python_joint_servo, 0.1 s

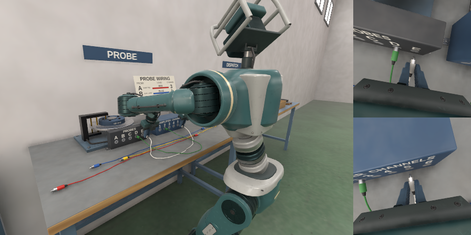R joints 83 42 -101 85 -113 58 -128, 594 -230 48, 40 0 -92, 1 -100 0, 14. L joints 81 23 -99 81 -120 66 -112, 591 94 48, 42 0 -91, 1 -100 0, 14. Torso joints 432. Base. Camera -268 647 436, 70 -67 -26, -69 -73 1
right.servo_j([1.451, 0.725, -1.768, 1.491, -1.978, 1.012, -2.229])
right.gripper.move(0.014)
left.servo_j([1.414, 0.409, -1.722, 1.422, -2.093, 1.145, -1.958])
left.gripper.move(0.014)
torso.move(0.432)
base.move(0.000, 0.000, 0.000)

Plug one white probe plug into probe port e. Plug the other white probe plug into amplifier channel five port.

right.servo_j([1.450, 0.707, -1.762, 1.447, -1.953, 1.011, -2.264])
right.gripper.move(0.000)
left.servo_j([1.415, 0.403, -1.719, 1.394, -2.082, 1.137, -1.982])
left.gripper.move(0.000)
